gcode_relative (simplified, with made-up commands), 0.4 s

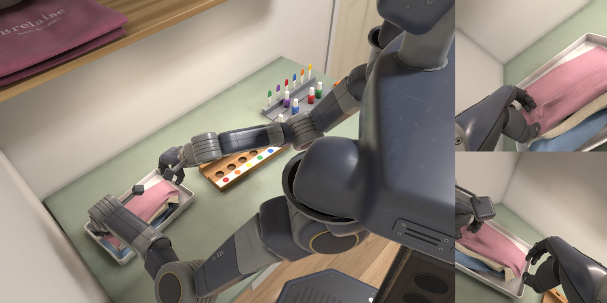R 567 51 126, 16 4 -99, 97 -18 15, 21, tips 15 29 124, 24 65 125, 6 65 125, -10 40 66, -21 39 60. L 654 239 28, -9 -2 -100, -98 18 8, 29, tips 15 -25 124, 24 -69 125, 6 -69 126, -10 -40 66, -21 -39 60. Base. Camera 25 518 895, 41 -58 -70, -86 -51 -8

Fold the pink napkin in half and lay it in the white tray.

T1 G91 G1 X0.0 Y0.0 Z0.0 A0.0 B0.0 C0.0 S21.8
T2 G91 G1 X1.2 Y-0.6 Z-3.5 A0.0 B0.0 C0.0 S28.9
